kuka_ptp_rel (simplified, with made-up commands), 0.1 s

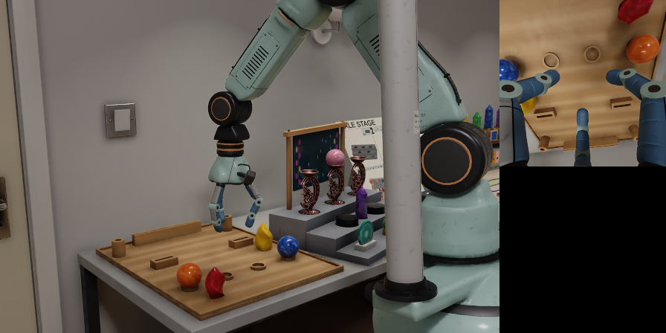R joints -21 24 112 0 39 -29, 424 172 130, 1 3 -100, 63 78 2, 67, tips 0 -41 146, 36 21 146, -36 21 146. Torso joints 319. Base. Camera -535 857 469, 78 -60 -18, -62 -79 -2

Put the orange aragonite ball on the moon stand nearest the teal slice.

PTP_REL {A1 -2.28, A2 1.96, A3 -1.55, A4 0.14, A5 -0.03, A6 -0.76}
GRIP(67.2)
